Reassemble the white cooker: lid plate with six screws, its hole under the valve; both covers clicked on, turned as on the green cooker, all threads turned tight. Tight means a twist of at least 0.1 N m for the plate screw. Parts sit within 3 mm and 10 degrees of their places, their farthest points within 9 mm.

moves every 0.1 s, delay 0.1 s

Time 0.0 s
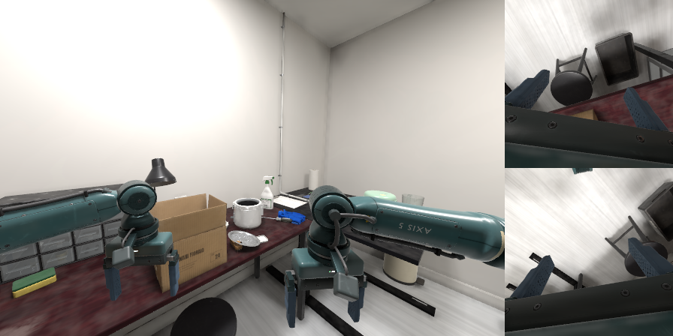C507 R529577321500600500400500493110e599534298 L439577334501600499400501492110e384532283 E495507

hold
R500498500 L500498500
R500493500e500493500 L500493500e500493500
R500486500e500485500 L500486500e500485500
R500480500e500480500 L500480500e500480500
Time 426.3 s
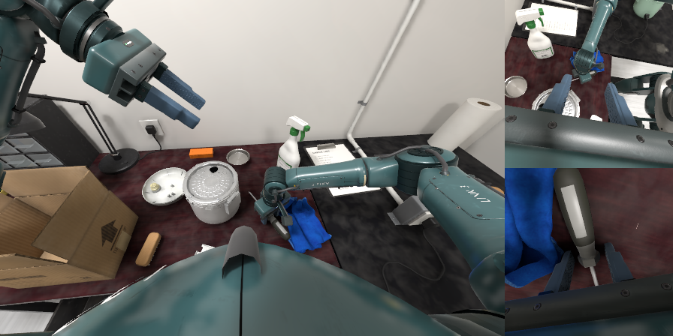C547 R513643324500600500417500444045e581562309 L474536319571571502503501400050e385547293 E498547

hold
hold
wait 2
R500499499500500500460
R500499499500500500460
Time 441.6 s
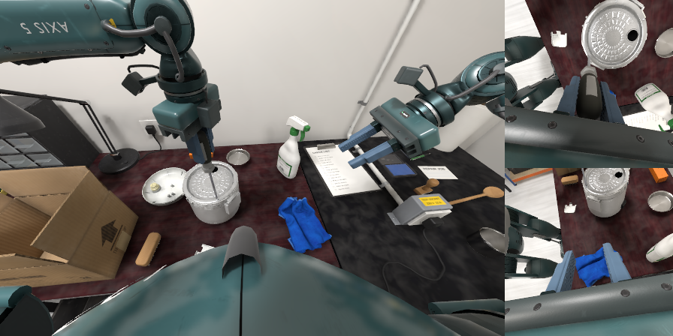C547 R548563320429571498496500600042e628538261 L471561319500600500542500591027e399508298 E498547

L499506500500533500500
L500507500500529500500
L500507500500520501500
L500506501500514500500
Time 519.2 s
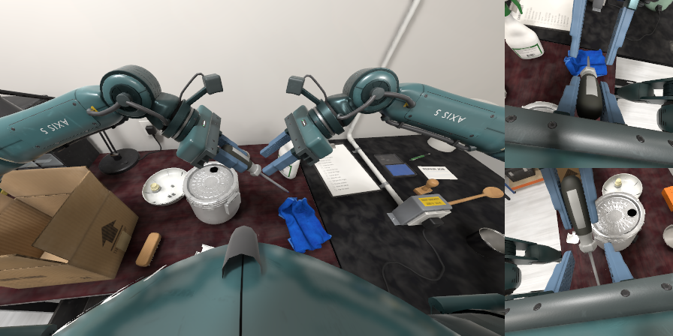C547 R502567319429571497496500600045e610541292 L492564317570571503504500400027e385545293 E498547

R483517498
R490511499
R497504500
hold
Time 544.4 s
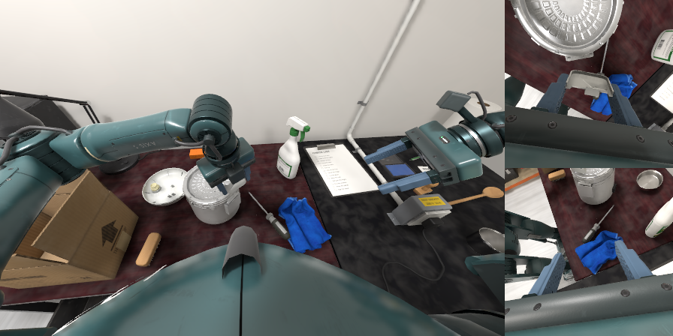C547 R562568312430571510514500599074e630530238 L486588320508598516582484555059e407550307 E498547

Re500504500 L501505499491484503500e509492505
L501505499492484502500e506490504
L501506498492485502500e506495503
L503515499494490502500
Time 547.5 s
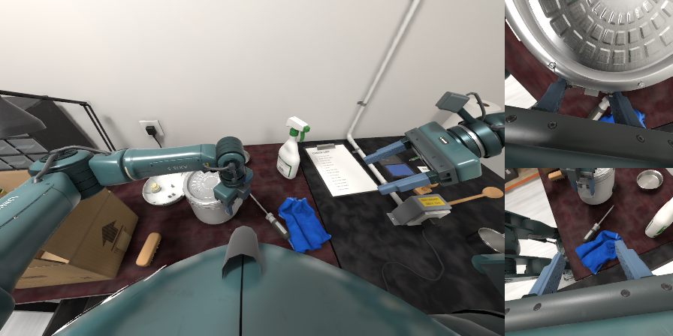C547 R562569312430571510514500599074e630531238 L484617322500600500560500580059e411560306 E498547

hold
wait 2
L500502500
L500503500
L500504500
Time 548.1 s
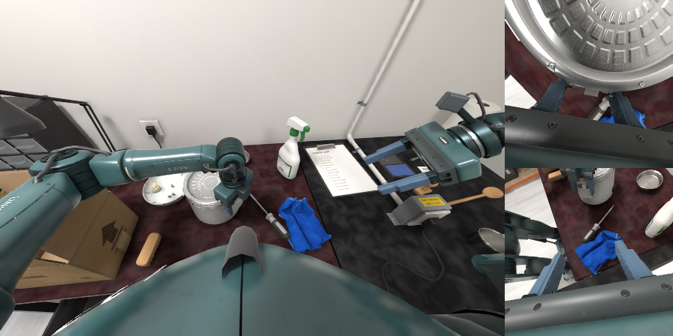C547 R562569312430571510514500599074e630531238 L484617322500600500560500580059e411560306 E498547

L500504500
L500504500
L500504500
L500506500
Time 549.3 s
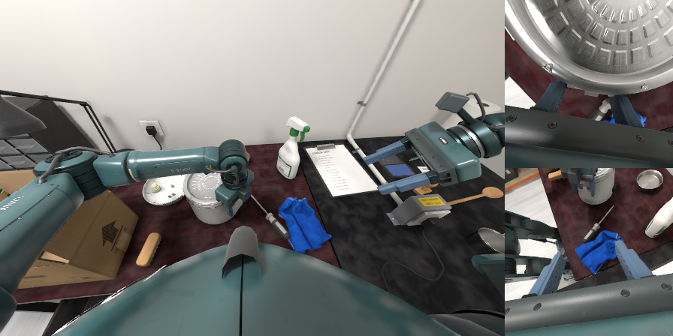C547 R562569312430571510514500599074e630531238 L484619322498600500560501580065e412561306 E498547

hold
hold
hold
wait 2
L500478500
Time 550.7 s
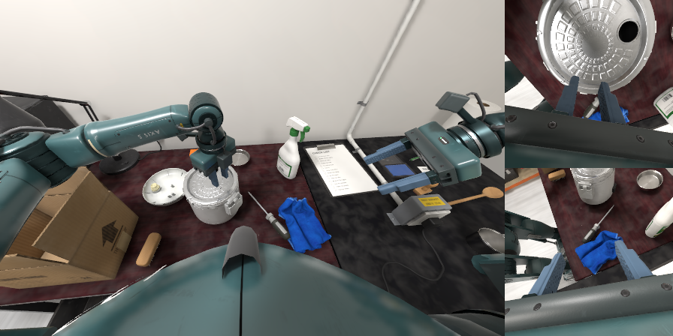C547 R562569312430571510514500599074e630531238 L471597333500600499559501581025e402550304 E498547

L459501532
L459501531501499500500
L458501532
L458501532500499501500
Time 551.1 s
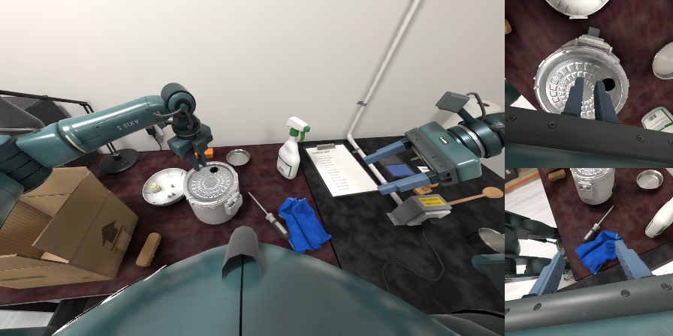C547 R562569312430571510514500599074e630531238 L453598347501600500559500581016e395549300 E498547

L459502532
L459503531500499500500
L459505531
L461512529
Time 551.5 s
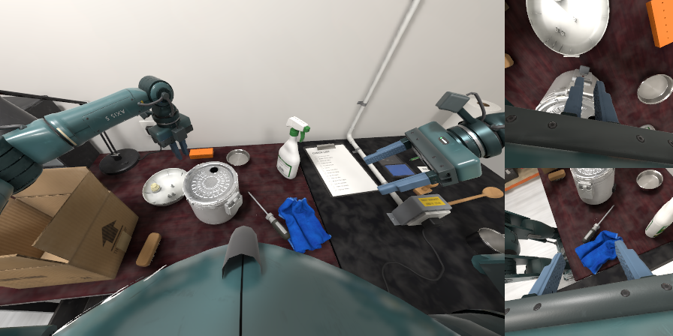C547 R562569312430571510514500599074e630531238 L435598361501600499558500582016e393547299 E498547

L465521527
L472530522500499501500
L479536516
L489539509
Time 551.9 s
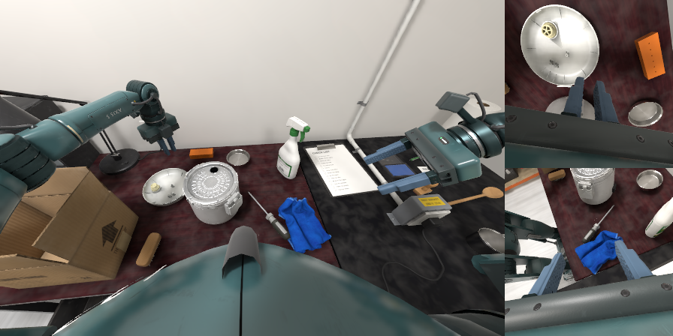C547 R562569312430571510514500599074e630531238 L420607373501600499557500582016e397549302 E498547

L497537503
L501524500
L501508500
hold
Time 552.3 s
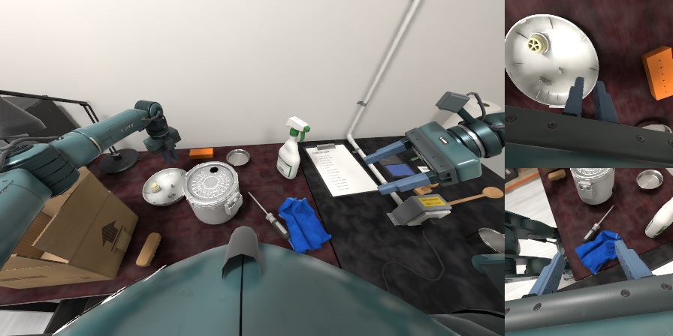C547 R562569312430571510514500599074e630531238 L417621375501600499556500583016e402555303 E498547

hold
L506510501
L512520503
L515525503
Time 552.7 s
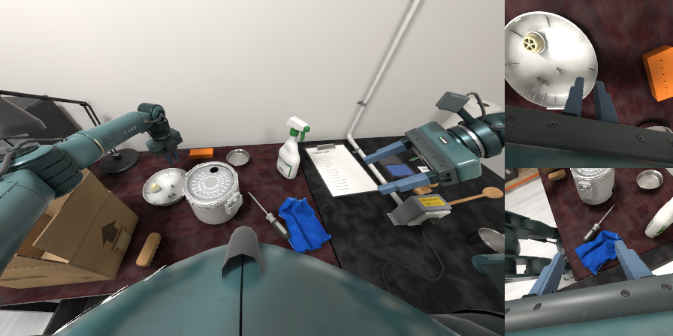C547 R562569312430571510514500599074e630531238 L419624376500600499556500583016e402556303 E498547

L513523503501500501500
L509519502
L504514501
L501512500
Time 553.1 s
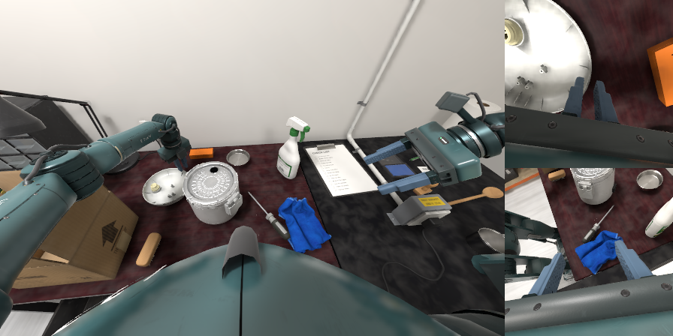C547 R562569312430571510514500599074e630531238 L424633377500600500556500583016e409560305 E498547

L500511500
L500511500
L500510500
L500507500
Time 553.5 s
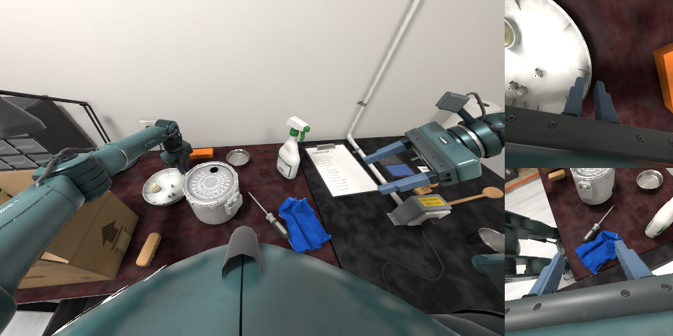C547 R562569312430571510514500599074e630531238 L424638377500600500556500583016e411562305 E498547

hold
hold
hold
L500500500500500500484
hold
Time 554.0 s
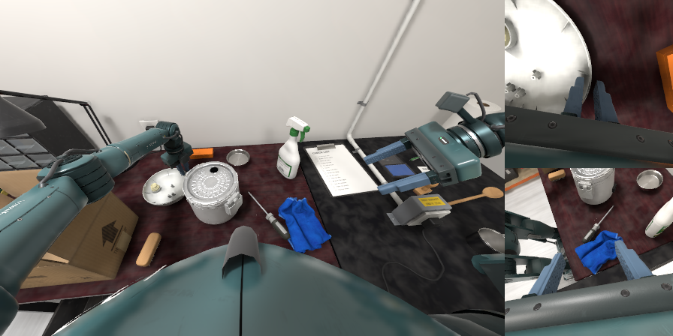C547 R562569312430571510514500599074e630531238 L424639377500600500556500583016e412563306 E498547

hold
hold
L500500500
hold
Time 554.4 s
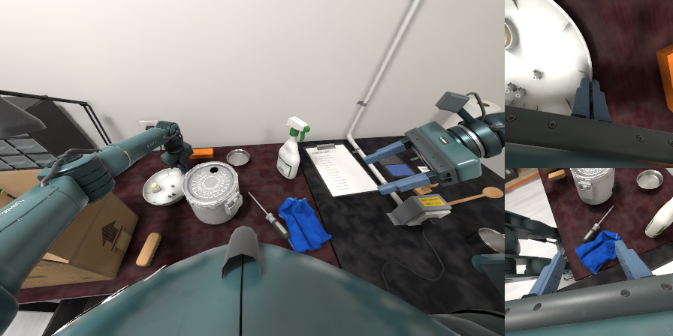C547 R562569312430571510514500599074e630531238 L424639377499600500556501583002e413563306 E498547

hold
R492496501505494500495 L499491500
R484491501511488500500 L500481501
R480490501513486499500 L499475501
R481490501513486499495 L500470500
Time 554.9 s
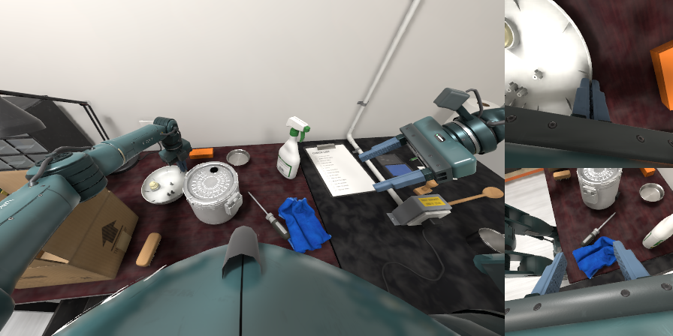C547 R557566312429570509503490599069e630532240 L424634377500600501556500583002e410561305 E498547

R481490501512486500500 L500460500
R481490501512486500495 L500450500
R481490501512487500500 L500447500
R481490501513487500500 L500446499
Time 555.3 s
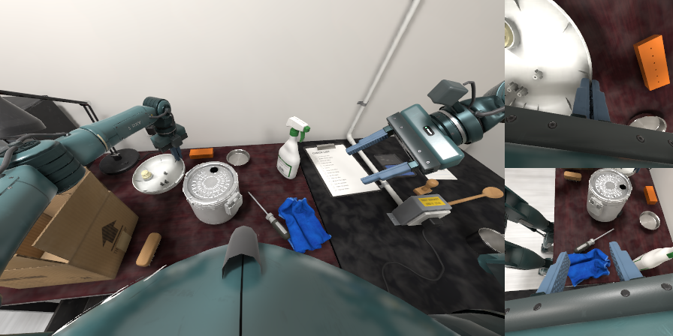C547 R549562313428570506481472594059e630536247 L424615377500600501557500583002e404554305 E498547

R481490501513486500500 L503447496
R480490501512486500500 L505450492500501500500
R481490501512486499500 L506465491501507501500
R481490501513486499500 L505478492501514503500
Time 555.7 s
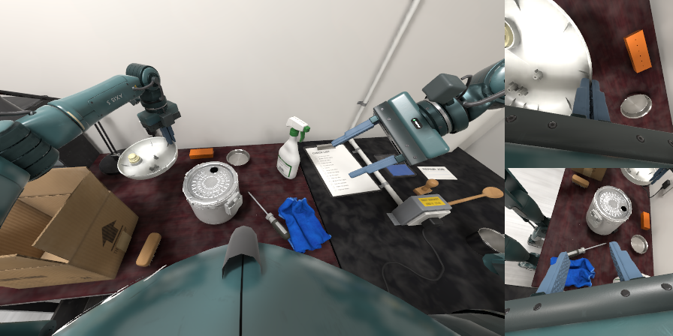C547 R540558313428569504463456582059e629539256 L425593375499600501558499581002e399544304 E498547

R481491501512487500500 L505486492502518505500
R481490501512487500500 L506488491502519505500
R481490501512486500500 L507490490502518504500
R481490501512486500500 L508490489502518504500
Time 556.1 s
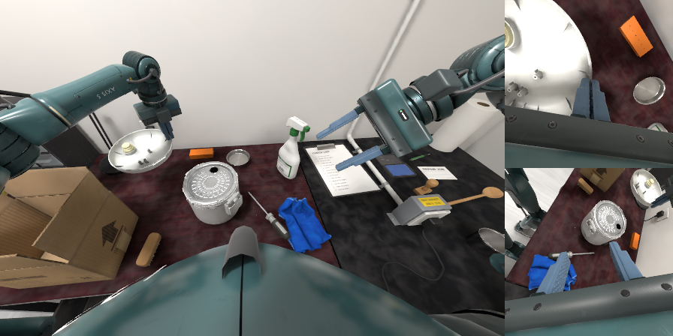C547 R532553314428569503447442562059e626542266 L427587371494600506578501563002e396541302 E498547

R481490501513486500500 L509490488502518504500
R481491501513486500500 L509490488502518504500
R482491501512487499500e487498523 L509490488502518504500
R482490501512487499500 L510490488502518504500
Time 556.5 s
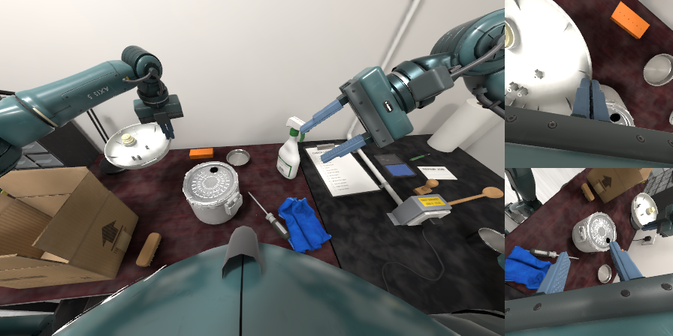C547 R524549315428569500436433538059e620544277 L431583365490599512592504540002e392539300 E498547

R481490501513486500500 L510490487502518505500
R481491501513486500500 L509490488502518505500
R481491501512486500500 L509490488502518505500
R482491501511487500500 L509490488503518504500
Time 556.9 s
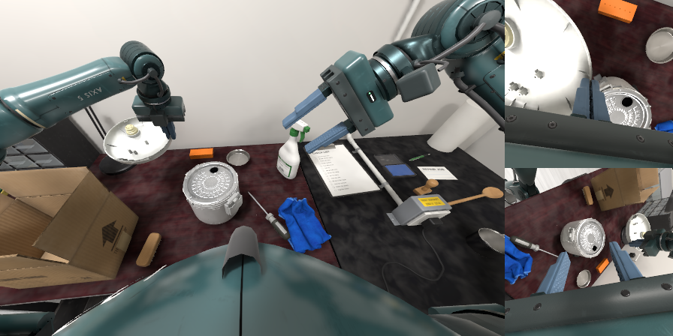C547 R516545315429570498430429510059e614544287 L435579360488597519599510513002e389537298 E498547

R489494500507492500500 L510490488503518503500
L510490488503518503500
L511490487504518503500
L511490488504518502500
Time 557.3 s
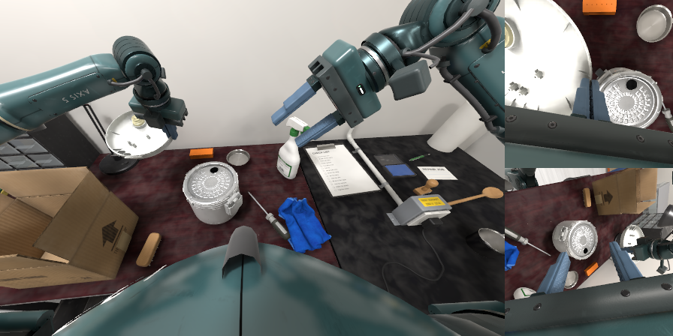C547 R512543315429571497429429497059e609543293 L439574354489596527598515486002e387535295 E498547

L511490488504518501500
L511490488505518501500e491495491
L511491488505518501500e493495492
L511493488504518501500e493496492
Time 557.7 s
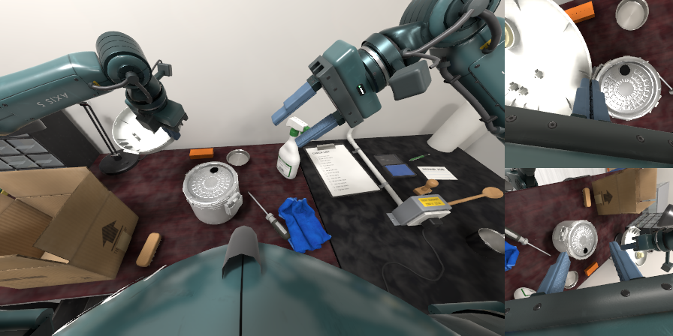C547 R512543315429571497429429498059e610544293 L444570349496593537590519461002e383534292 E498547

L512495487504519501500e493499492
L512495487505518500500
L512498486505518500500
L513500486505518499500
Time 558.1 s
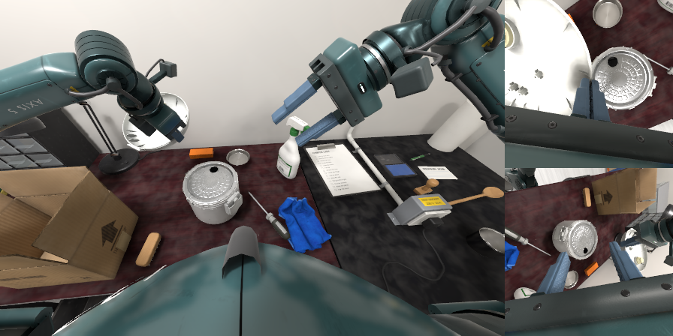C547 R512543315429571497429429498059e610543293 L449568343507590543576523439002e380533288 E498547

L514502485504518499500
L514504484504518499500
L514505484505518498500
L514505484504519498500
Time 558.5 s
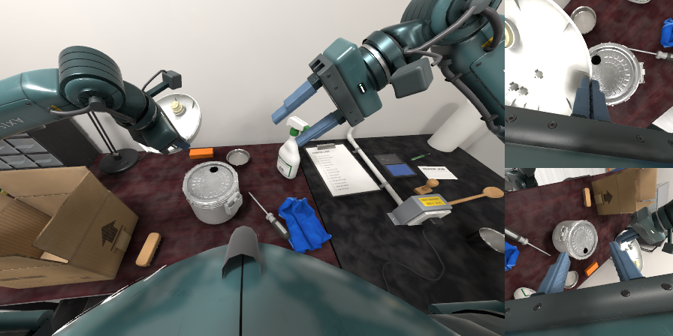C547 R512543315429571497429429498059e609543293 L455569336521587545557526422002e376535284 E498547

L513504485503518497500
L513504486503518496500
L513504485503518496500
L512504484503518496500
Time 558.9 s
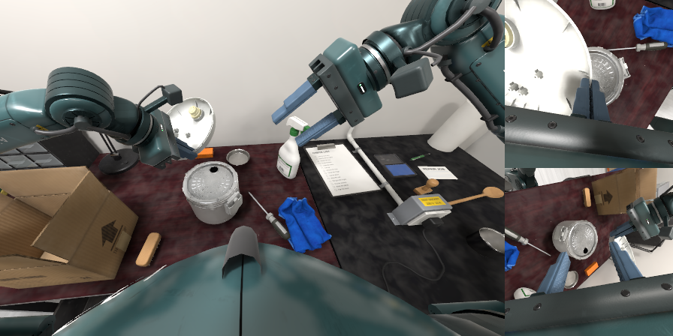C547 R512543315429571497429429498059e610543293 L461571329537583541535528411002e373538279 E498547

L513504483503518496500
L513504483503519496500
L514504483503519496500
L513504483503518496500
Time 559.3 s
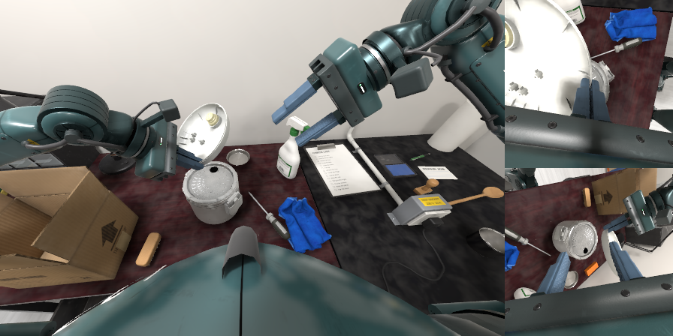C547 R512543315429571497429429498059e610543293 L466573322553579532510531406002e370541275 E498547

L513504483502518496500e498502496
L512504483502518496500
L512504483503518496500
L512505482503518496500
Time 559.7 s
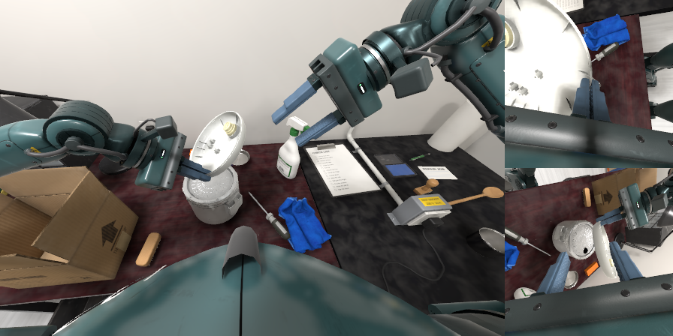C547 R512543315429571497429429498059e609543293 L472574314564574518487534407002e369542273 E498547

L512504482503518496500
L512504483503518496500
L507502490502511498500
hold
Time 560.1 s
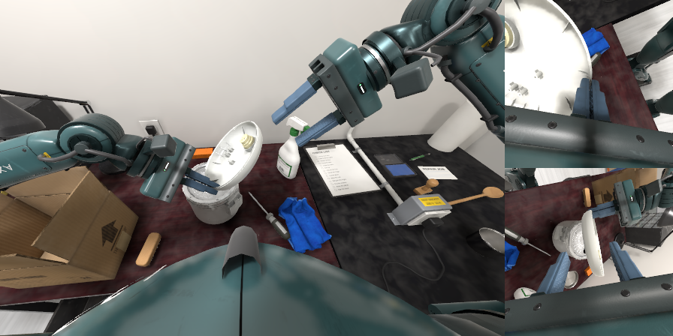C547 R512543315429571497429429498059e610543293 L477576307572570504466540415002e370546273 E498547

hold
R492510514500501501495 L500500500
R483519527499501502500
R480522528499501502495 L500500501500500499500
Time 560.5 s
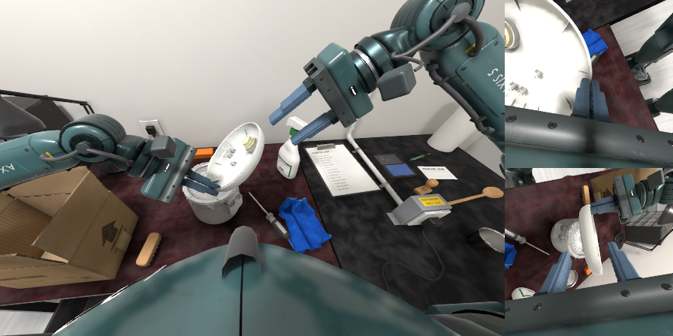C547 R509546320429570498430428498054e608544294 L477576307571570503465540415002e370546274 E498547

R481520521499501501500
R484517511
R486514504
R487513501
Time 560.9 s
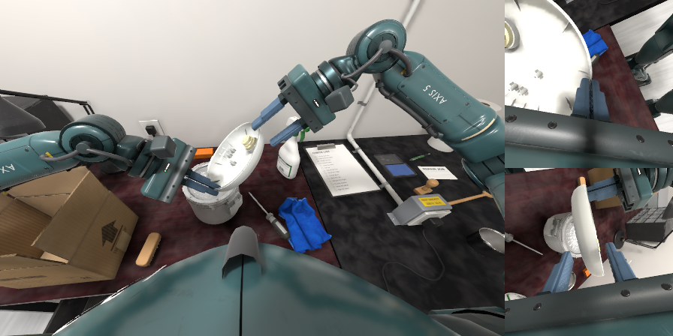C547 R502554327428569497431428500049e602549299 L477576307572569503465540415002e370546273 E498547

R487512499
R486512499
R488512499e495502503
R493507500
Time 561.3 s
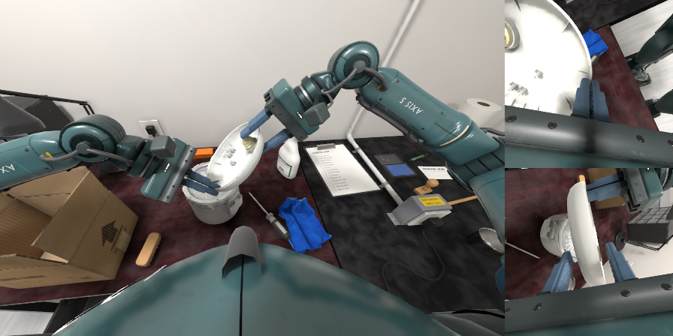C547 R496560327428569497431428500049e599552301 L477576307572569503465540415002e370546273 E498547

hold
R500500500
hold
R500500500500500500497
hold
R500500500500500500497
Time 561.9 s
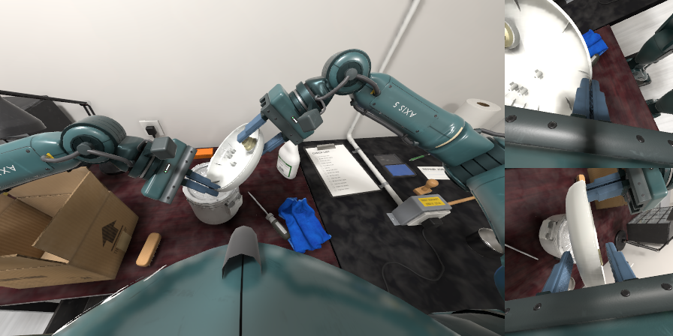C547 R495561327428569497431428500048e598552302 L477576307572569503465540415002e370546273 E498547

R500500500500500501497
R500499500500500501497
R500499500500500500497
R500500500500500500497
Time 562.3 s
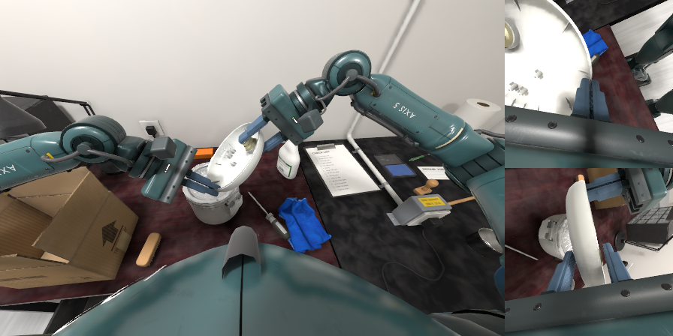C547 R495561327427568497432427500042e598552302 L477576307572569503465540415002e370546273 E498547

R500500500500500500497
R500500500500500500497
R500500500500500500497
R500500500500500500497
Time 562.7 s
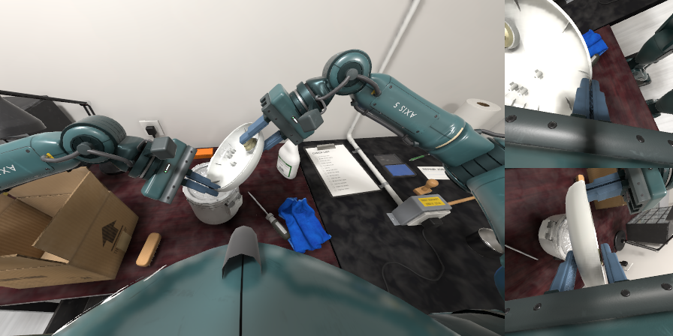C547 R495561327427568497432427500036e598552302 L477576307572569503465540415002e370546273 E498547

R500500500500500500497
R500500500500500500497
hold
R500500500500500500497
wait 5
L500500500500500500513
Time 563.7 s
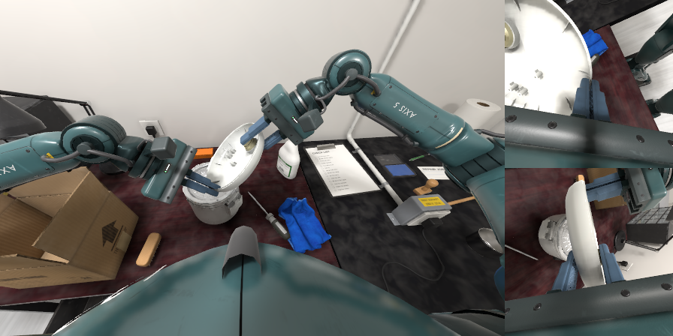C547 R495561327427568497432427500032e598552302 L477576307572569503465540415002e370546273 E498547

hold
hold
hold
L495495499
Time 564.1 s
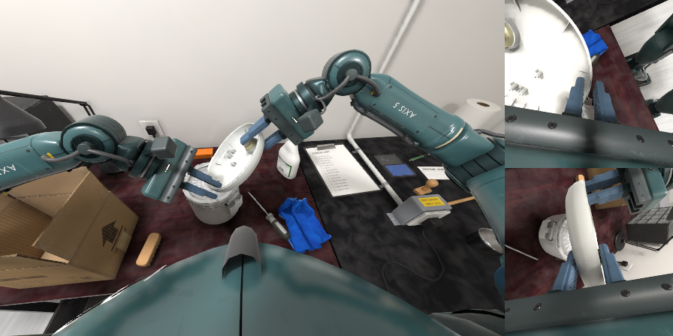C547 R495561327427568497431427500032e598552302 L477576307572569503465540415015e370546273 E498547

L485485499
L478481500500499501540
L479484503500495501540
R502501500497502502500 L484491506499491502540
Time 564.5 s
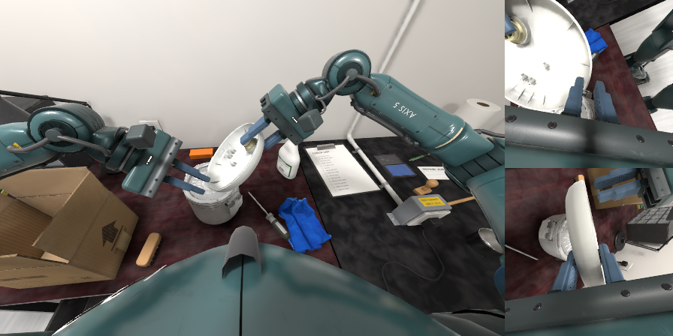C547 R495561327427568497431427500032e598552302 L470571307571570504466540415021e367544269 E498547

R507502501492506505500 L490496507498486503540
R510503503489508508500 L493499507497482503535
R511503503488509509500 L494501507497481503500
R510503503487508509500 L493502508498481503500
